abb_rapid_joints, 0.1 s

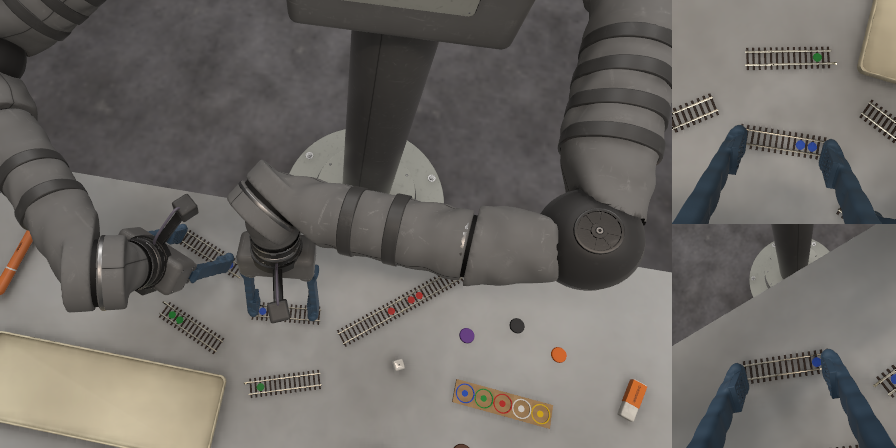R joints 55 54 -65 105 -131 123 -151, 406 -260 56, -36 15 -92, 40 92 0, 76. L joints 83 -1 -103 95 92 -100 -43, 475 -114 55, 36 3 -93, 8 -100 0, 76. Camera 561 -25 838, -28 -3 -96, -15 99 1
T_ROB_R: MoveAbsJ [55.1,53.6,-64.8,104.8,-131.0,122.7,-150.7], vmax, fine, tool0;
T_ROB_R: g_MoveTo 75.7;
T_ROB_L: MoveAbsJ [82.7,-1.1,-103.1,95.3,91.7,-100.1,-43.2], vmax, fine, tool0;
T_ROB_L: g_MoveTo 75.7;

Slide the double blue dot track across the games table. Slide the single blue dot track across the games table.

T_ROB_R: MoveAbsJ [54.3,53.2,-64.8,105.1,-131.2,121.9,-149.9], vmax, fine, tool0;
T_ROB_L: MoveAbsJ [82.0,-1.3,-103.3,94.2,90.7,-99.5,-44.1], vmax, fine, tool0;
